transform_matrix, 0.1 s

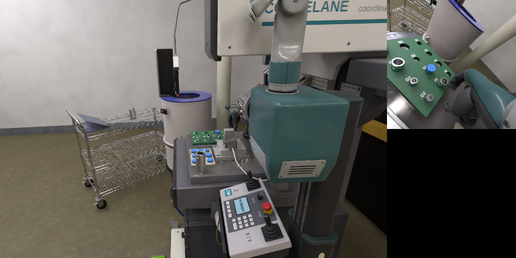R 7 -780 97, 0 0 -100, 27 -96 0, 36, tips 15 21 125, 24 72 125, 6 73 125, -10 40 66, -21 39 59. Base. Camera 293 559 610, -2 -93 -36, -100 3 -3
matrix: 0.962 0.274 -0.002 0.007 0.274 -0.962 -0.004 -0.780 -0.003 0.003 -1.000 0.097; gripper: 0.036; thumb: 0.015 0.021 0.125; index: 0.024 0.072 0.125; middle: 0.006 0.073 0.125; ring: -0.010 0.040 0.066; little: -0.021 0.039 0.059
base: 0.000 0.000 0.000

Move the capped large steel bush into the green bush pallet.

matrix: 0.972 0.236 -0.004 -0.034 0.236 -0.972 0.001 -0.740 -0.003 -0.002 -1.000 0.098; thumb: 0.015 0.020 0.125; middle: 0.006 0.073 0.126; ring: -0.010 0.041 0.066
